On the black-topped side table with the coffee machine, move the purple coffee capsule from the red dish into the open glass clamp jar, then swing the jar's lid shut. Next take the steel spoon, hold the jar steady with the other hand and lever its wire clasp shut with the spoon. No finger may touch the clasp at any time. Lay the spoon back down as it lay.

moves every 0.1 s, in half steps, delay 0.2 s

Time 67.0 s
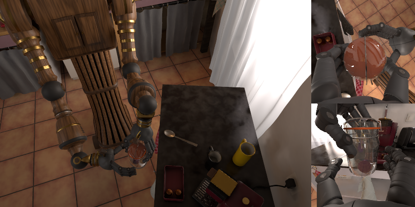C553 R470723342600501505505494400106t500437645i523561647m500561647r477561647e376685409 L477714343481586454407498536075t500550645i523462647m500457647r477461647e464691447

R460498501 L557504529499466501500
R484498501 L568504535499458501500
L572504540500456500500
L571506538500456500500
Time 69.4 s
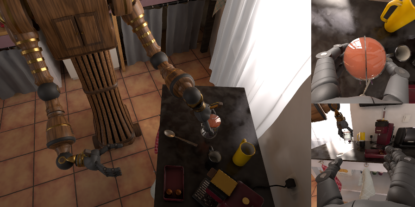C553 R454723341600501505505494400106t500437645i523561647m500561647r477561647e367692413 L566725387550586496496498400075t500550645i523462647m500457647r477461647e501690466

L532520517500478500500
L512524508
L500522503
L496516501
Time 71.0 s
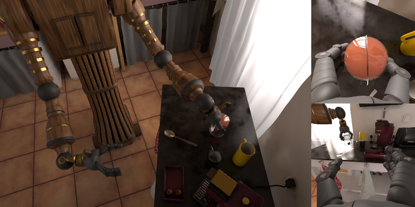C553 R454723341600501505505494400106t500437645i523561647m500561647r477561647e367692413 L578733393549586509521498402082t500554645i523459647m500454647r477458647e506685462

Lt500506500
Lt500499500
hold
hold
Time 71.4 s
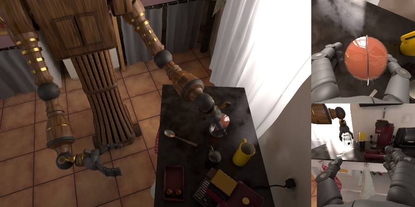C553 R454723341600500505505494400106t500437645i523561647m500561647r477561647e367692413 L578733393550586509521498402108t500566645i523440647m500440647r477441647e506685462

hold
hold
L494490500
L485472498
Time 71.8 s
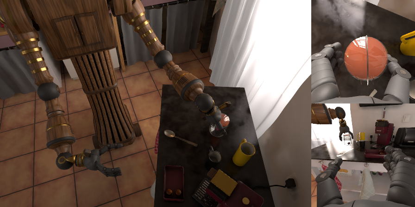C553 R454723341600500505505494400106t500437645i523561647m500561647r477561647e367692413 L578733393550586509521498402105t500562645i523439647m500440647r477440647e506685462

L475456496
L469448496
L468444497
L470442500
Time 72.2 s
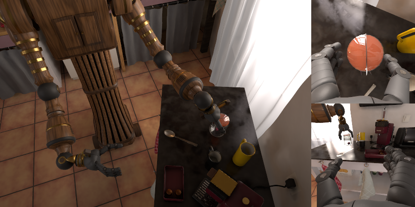C553 R454723341600501505505494400106t500437645i523561647m500561647r477561647e367692413 L575728393550586509521498402105t500562645i523439647m500440647r477440647e505686462

L471438504
L472432514
L477438519
L482450516
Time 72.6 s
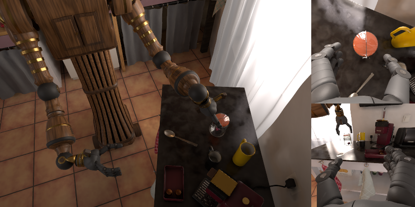C553 R454723341600500505505494400106t500437645i523561647m500561647r477561647e367692413 L568715392550586509521498402105t500562645i523439647m500439647r477440647e504686462

L488468514
L495486507
R499500499 L499498499
hold
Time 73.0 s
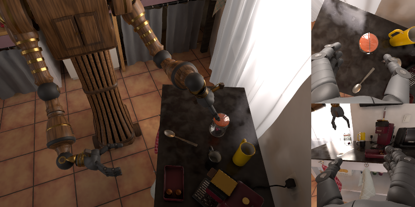C553 R454723341600500505505494400106t500437645i523561647m500561647r477561647e367692413 L563704396550586509521498402105t500562645i523439647m500439647r477440647e505686464

hold
hold
hold
hold
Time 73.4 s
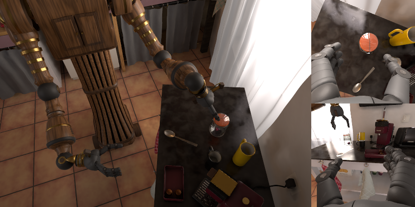C553 R454723341600501504504494400106t500437645i523561647m500561647r477561647e367692413 L563704396550586509521498402105t500562645i523439647m500439647r477440647e505686463

hold
hold
hold
R501498501
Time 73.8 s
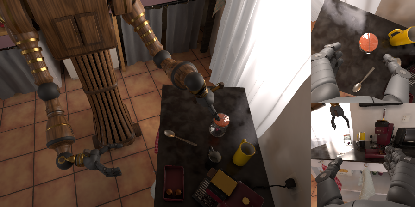C553 R454723341600500504504494400106t500437645i523561647m500561647r477561647e367692413 L563703396550586509521498402105t500562645i523439647m500439647r477440647e505686463

hold
hold
hold
hold
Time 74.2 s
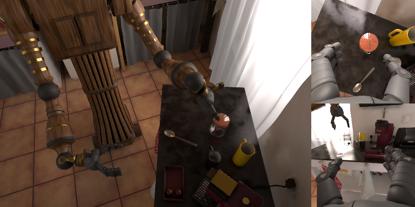C553 R454723341600500505505494400106t500437645i523561647m500561647r477561647e367692413 L563703396550586509521498402105t500562645i523439647m500439647r477440647e505686464

hold
L500498500
hold
hold
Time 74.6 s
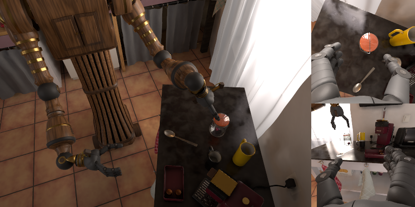C553 R454723341600500505505494400106t500437645i523561647m500561647r477561647e367692413 L563704396550586509521498402105t500562645i523439647m500439647r477440647e505686464

hold
hold
hold
hold
hold
R500500500 L500500500
R503500500 L501500501
L501500501
hold
hold
hold
R497500500
hold
hold
hold
L500498500
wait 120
done
